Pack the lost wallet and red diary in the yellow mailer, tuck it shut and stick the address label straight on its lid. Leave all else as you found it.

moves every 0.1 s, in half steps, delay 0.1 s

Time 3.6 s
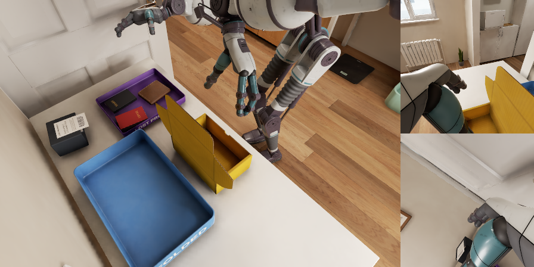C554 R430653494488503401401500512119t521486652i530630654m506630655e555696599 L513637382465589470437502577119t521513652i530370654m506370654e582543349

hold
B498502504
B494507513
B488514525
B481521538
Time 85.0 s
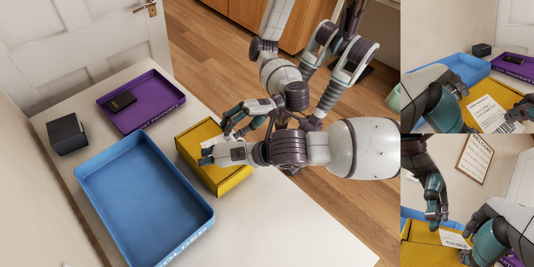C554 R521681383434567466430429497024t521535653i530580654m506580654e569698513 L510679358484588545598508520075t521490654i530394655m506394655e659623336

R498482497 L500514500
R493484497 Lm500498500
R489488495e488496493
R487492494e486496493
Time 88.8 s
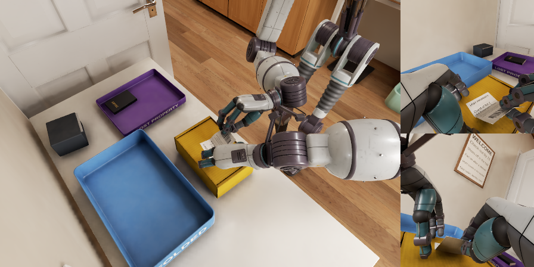C554 R516673381434567466430429497000t521549653i530564655m506565654e565697509 L510680358482588544597510520076t521490653i530394655m506394654e659624337

R495486496i499489495m500497498
R496486498t502515494m501496498
R498486497i499489496
R499494498t502513496i500488496
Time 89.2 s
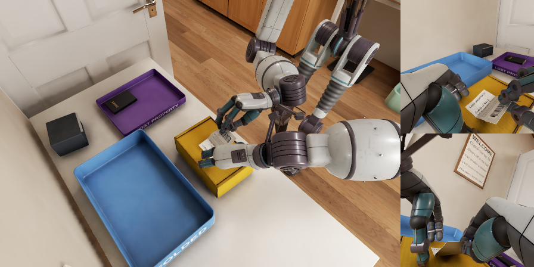C554 R515670380434567466430429497000t521551652i529564654m506565653e564696507 L510680358482588544597510520076t521490653i530394655m506394654e659624337

hold
R496502498
hold
Lm498495502
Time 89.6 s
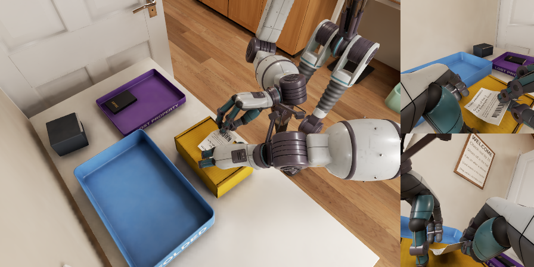C554 R515670380434567466430429497000t521551653i530563655m506564653e564696507 L510680358482588544597510521076t521490653i530394655m506393654e659624337

L501506497t500498500i500502500m499500501
R499498498497500499500 L503492493t500495500i500506500m500505500
R496492498496500501500 L507476488499506498500t500492500i500509500m500509500
R496486498494502502500t503514495 L509464482488522501500t500489500i500511500m500512500
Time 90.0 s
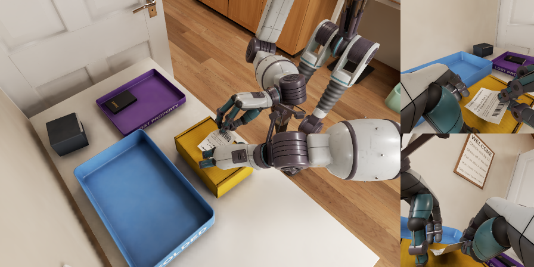C554 R514669379434566465430429498000t521551653i530563655m506564653e564696507 L511678357483588545598509519067t522486654i530400655m506397655e660623336

R496482498492502503500e491496497 L512464478479538504500t500490500i500511500m500512500
R496482498491502504500 L510470479476546504500t500490500i500511500m500512500
R492484498486502504500 L509476477474546505500t500491500i500510500m500512500
R491492497484502506500 L507478478474546505500t500490500i500505500m500506500
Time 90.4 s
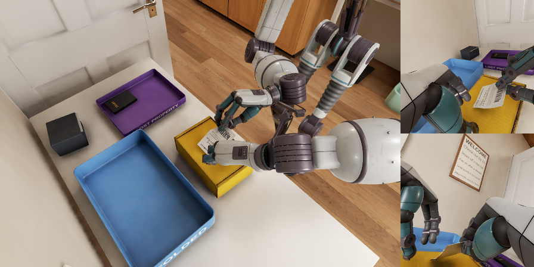C554 R513665379431562461432427505000t521551653i530563655m506564653e563696506 L514671352491594533598513487041t522474654i530413655m506412655e657620336

R491496497481502508500 L510478479474548505500t500497500i500504500m500504500e472484497
R491498497478502507500 L509480484474548505500t500496500e469482497
R489498498478504507500 L507486488474546505500t500497499i500504499m500503499e470486498
R488502496478504507500 L504492492474546505500t500498500i501500500m500500499e468490499
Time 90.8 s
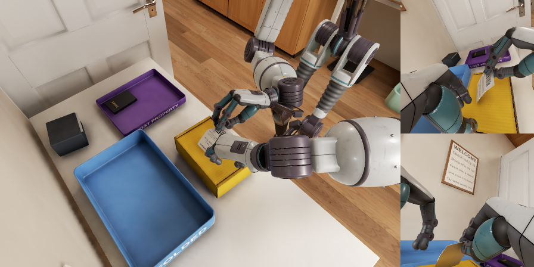C554 R511663378428552454436425517000t521551653i530563655m506564653e562696507 L516667348495599516587512452031t522468654i529417654m506416655e651618335

R488500496480502506500 L502494496474546505500m500500499e468488499
R491500497484502506500 L502494496474546505500i500499500m500499500
R494500499488502503500t504514495m500497499 L502494499476542504500
R497500499492502503500 L503496501482532502500
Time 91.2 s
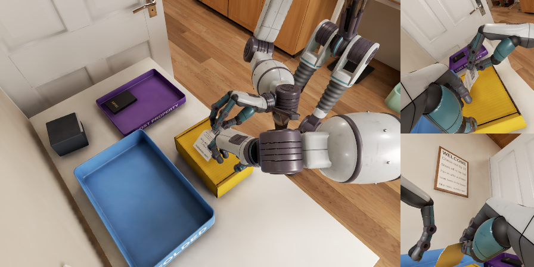C554 R509663377425543450439425527000t521551653i530563655m506565653e562696508 L516666346493600500566504425031t522468654i530417654m506416654e645616335

R497502499496502501500 L502498499488520501500
R497500499498500501500
R500500500
L500502500500500500500
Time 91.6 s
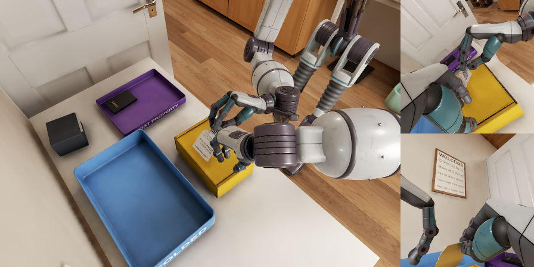C554 R508663377424541449440425529000t521551653i530563655m506564654e562695507 L516666346492600495559500419031t522468654i530417654m506416654e644615335

hold
hold
hold
R498512497496502498500
R497526495494504494500
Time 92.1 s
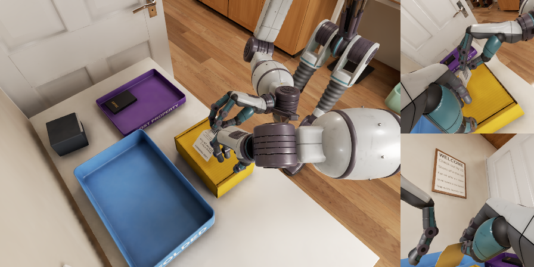C554 R508663377424541449440425529000t521551653i530563655m506564654e562696508 L516666346492600495559500419031t522468654i530417654m506416654e643615335

R498536497494504494500
R502536499495502496500t505514495i499488495 L498500501
R504532502e503504508 L492502510
R508530504e499502510 L481504522
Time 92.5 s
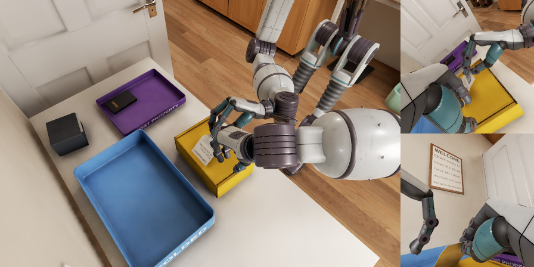C554 R508670376425541449438429533000t521551653i531563655m506564654e565696508 L516666346492600495559501419031t522468654i530417654m506416654e643615335

R507528507 L466508539
R509524506 L451508552
R507522507 L445510558e450506512
R506518506 L447512557e450504512
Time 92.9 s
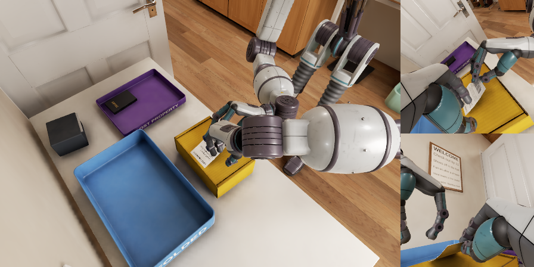C554 R510675378425541449438429533000t521551653i531563655m506564654e566697510 L508667355493600495559500419031t522468654i530417654m506416654e634617338

R504510502 L457522548e461510514
L469534537e471516514
L482534524
L490530514
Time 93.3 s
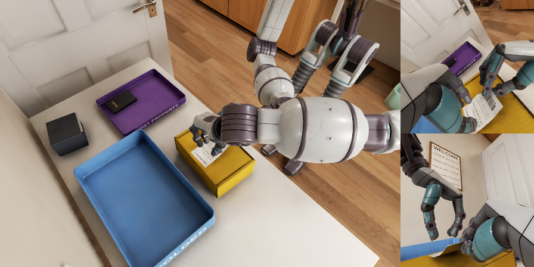C554 R511677378425541449438429533000t521551653i531563655m506564654e566697510 L500672364493600495559500419031t522468654i530417654m506416654e628618340

L496518505
hold
hold
hold
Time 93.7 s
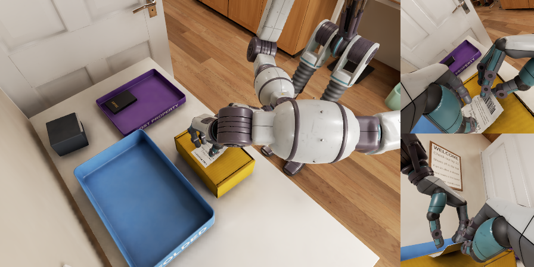C554 R511677378425541449438429533000t521551653i531563655m506564654e566697510 L499676366492600495559500419031t522468654i530417654m506416654e627620341

Rt506514495i498488495
hold
L500504500
R501502502500504500500 L499510498
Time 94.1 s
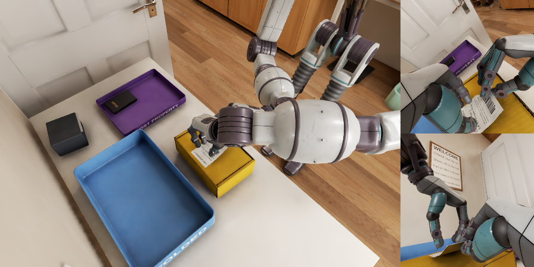C554 R511677378425541449438429533000t521551653i530563655m506564654e566697510 L499676366492600495559501419031t522468654i530417654m506416654e627620341

L499516498
R500502500500504500500 L499520498
L499518498
R500500500500502500500 L500516500
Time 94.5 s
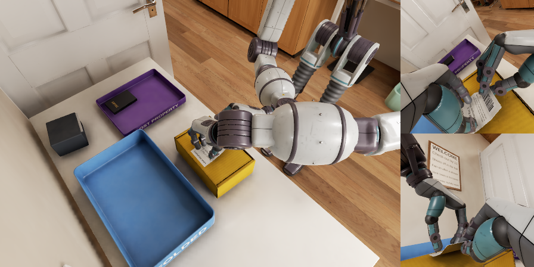C554 R511678378423541451439429535000t521551653i530563655m506564654e567697509 L499679365492600495559501419031t522468654i530417654m506416654e627622342

L500512500
L501514502i500499501
L500516500
hold
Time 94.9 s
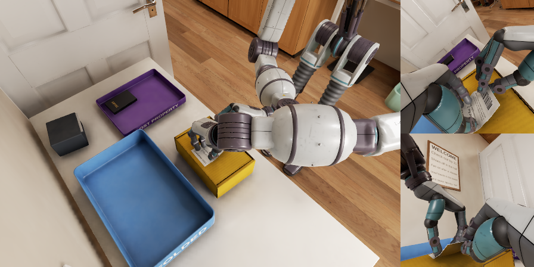C554 R511677378423541451439429535000t521551653i530563655m506564654e567697509 L499680365492600495559501419030t522468654i529419654m506416654e627623342

L502514499i501497501
Li501496501
Li501496502
R496500498 Li501495502
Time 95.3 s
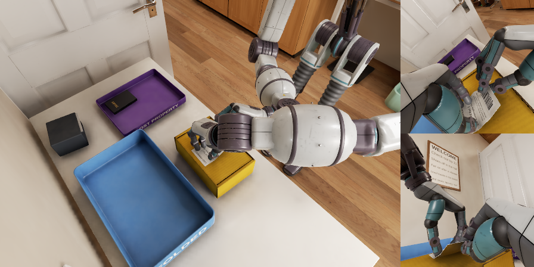C554 R511678379423541451439429535000t521551653i530563655m506564654e567697509 L499680365492600496559502419030t522468654i529419654m506416654e627623342

hold
R495500496
Li502494501
hold
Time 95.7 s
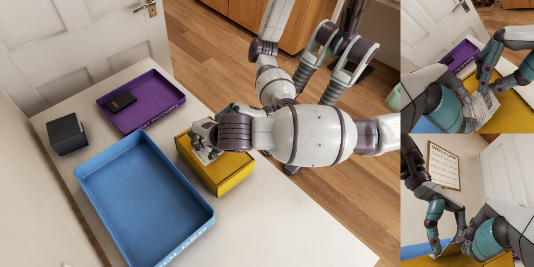C554 R511677378423541451439429535000t521551653i530563655m506564654e567697509 L499680365491600496559502420030t522468654i530419655m506416654e627623342

hold
Rt504507498i499493498m500499500 Li501494501
R493502497t500499500i500499500m500499500
Ri500501500m500501500 Li501493502
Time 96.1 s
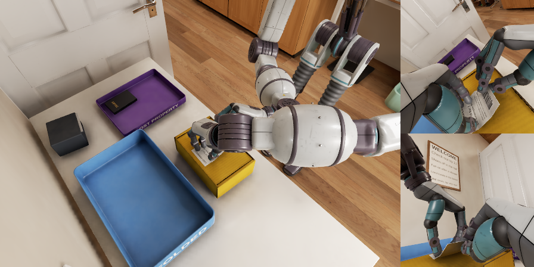C554 R511677378423541451439429535000t521550653i530563655m506565654e567697509 L499680365491600496559502420031t522468654i530418654m506416654e627623342

hold
Rt501499500i500503500m500501499
Ri500506502m500501500
Rt502496500i500501498m500505500
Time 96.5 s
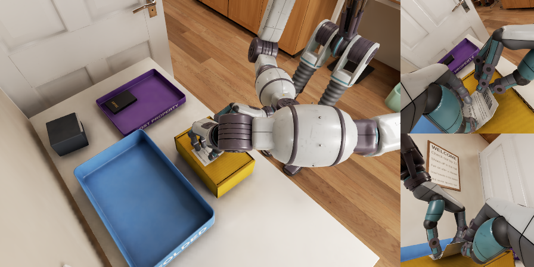C554 R510677378423541451439429535000t520547653i530564655m506567654e567697509 L499680365492600496559501420031t522468654i530418655m506416654e627623342

Rt502491500i500510497m500509500 Li501493501
Rt502485500i500518497m500511500
R502500499t502481500i500524498m500512500
Rt502480501i500512502
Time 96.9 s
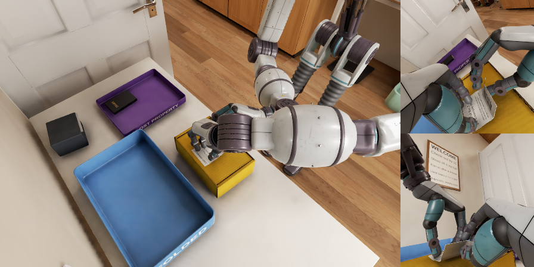C554 R509678378423541451439429535021t520538652i530581653m506578654e567697509 L499680365492600496559501419031t522468654i530417655m506416654e627623342

Rt503485500i500502502m500504500 Li500493501
Rt504488501i500496502
Lt500499499
Rt505490502 Li499496501
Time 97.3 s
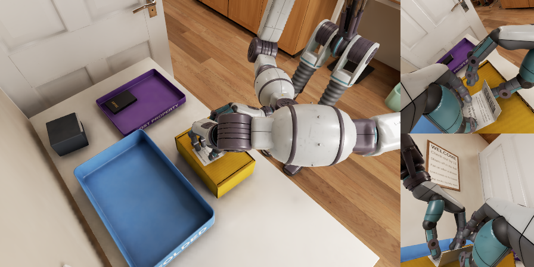C554 R509677379423541452440429535030t520532651i530583655m506582654e567697509 L499680365492600495559501419033t522468654i530414655m506416654e627623342

Li499497501
R504502495t505491503 Li500498500
R504500495 Lt500495500i500503500m500501500
R504498495t503493502 Lt500491498i500506498m500502499
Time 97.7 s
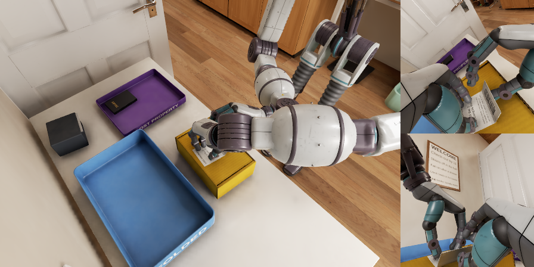C554 R510677379423541451440429535033t523529653i530582655m506582654e567697509 L499681365492600495559501419031t522467653i530416654m506416654e627623342

R502498496 Lt501488497i500508498m500504499
Rt501497501 Lt501492498i500505499
R500498500t499500501 Lt500499500i500502500m500501500
Rt499501501 Lt499511503i500495502m500497501
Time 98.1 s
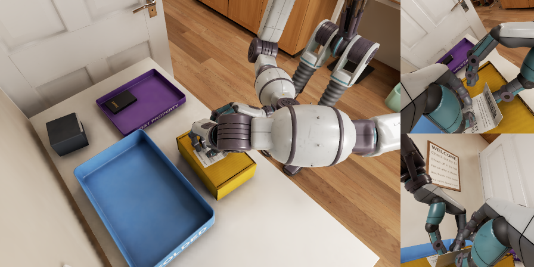C554 R510676378423541451439429535037t524525654i530582655m506582654e567697508 L499681365492600495559501419016t522456651i530421653m506420653e627623342

Rt498503500 Li500494502
Rt498505499 Li500493502
Rt498506499 Lt500506501
Rt498507499 Lt500505501i500494502
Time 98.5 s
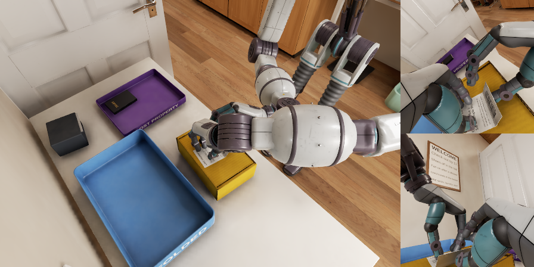C554 R510676378423541451439429535035t523526655i530582655m506582654e567697508 L499681365492600495559501419026t521464653i530419654m506417654e627623342

R501500502t497507499 Lt500505500i500494501
R501500504t497508498 Lt500505500i500494501
R503498508 Lt500502500
R504496509 Lt500500501
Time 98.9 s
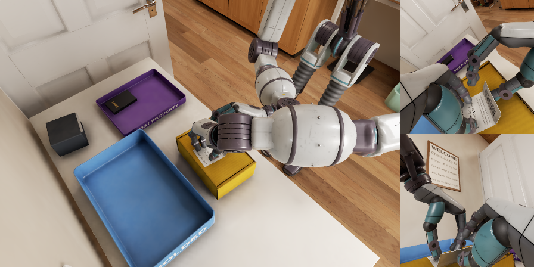C554 R510676379423541451439429535030t521532654i530582655m506582654e567697509 L499681365492600496559501419033t521469653i530416655m506417654e627623342

R504498507t501501500 Li500496501
R503500505
Lt500499500
hold
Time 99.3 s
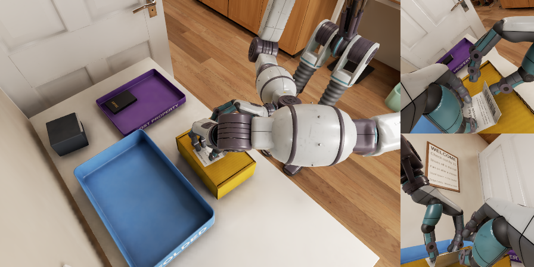C554 R512675380423541451439429535027t521535653i530582655m506582654e568698510 L499680365492600495559501419032t521469654i530415655m506417654e627623342

Li500498500
Lt500499499
Lt500498499
hold
R500500500 Li500499501
R501502502
Li500499501
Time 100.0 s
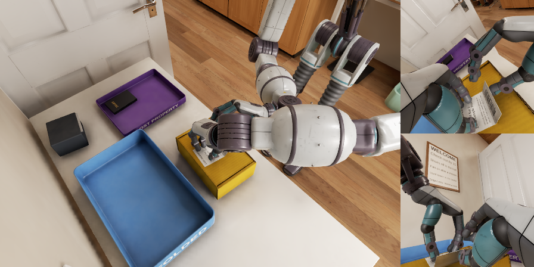C554 R512675380423541451439429535027t521535653i530582655m506582654e568698510 L499681365492600495559501419031t521467653i530416655m506417654e627623342

R500502500
Li500499500
Lt500500501
R500502500
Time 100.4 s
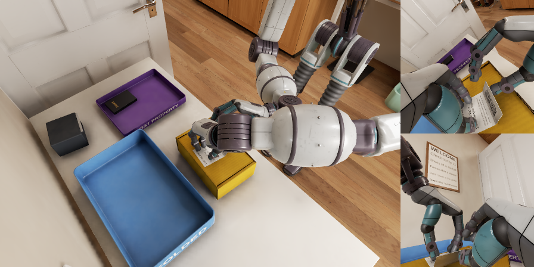C554 R512676381423541451439429535027t521535653i530582655m506582654e568698510 L499681365492600496559501419030t521467653i530416655m506417654e627623342

R508502504
R514502510 Lt500501500
R520500520 Lt500502500
R523498531e504508528
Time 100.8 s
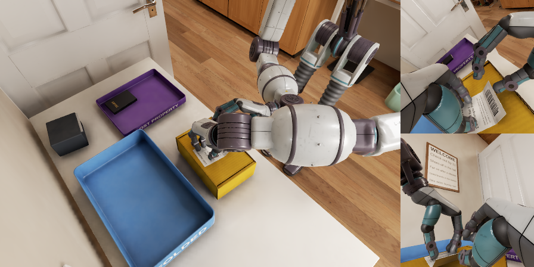C554 R515676383423541451439429535027t521535653i530582655m506582654e570698513 L499681365492600495559501419030t522466653i530416655m506417654e627623342

R517488551 Li501500500
R503478570503498501500
R483474579509492499500
R462474583513488498500e456492596 Lt499502500i500501500
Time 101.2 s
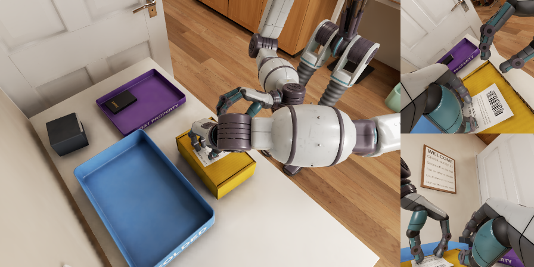C554 R517672394424542451439428533027t521535653i530582655m506582654e570700521 L499681365492600495559501419030t522466653i530416655m506417654e627623342

R451474585516488499500e442484604
R448474585516486499500e440476605 Lt499503500
R450476581515486497500e443470603
R453478574515488497500e445466594
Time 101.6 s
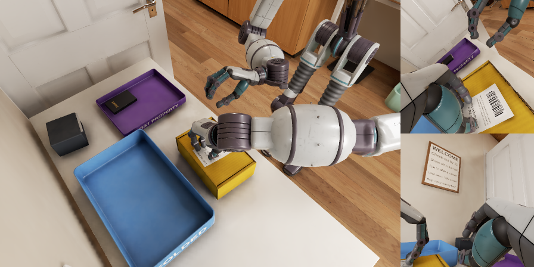C554 R508667412430550449435426518027t521535653i530582655m506582654e559697543 L499681365492600495559501419030t522467653i530417654m506417654e627623342

R464484555512492499500e458470571 Li499500500
R477492534507494500500e473480547
R490496514e488490522
Lt500500501i500500501
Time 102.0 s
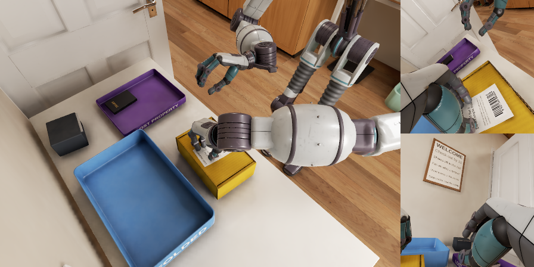C554 R502664423434554448433426509027t521535653i530582655m506582654e550690560 L499681366492600495559501419031t521468653i529417654m506417654e627623342

R499500498
hold
L501508497
L501494497499504498500
L499480496500506500500
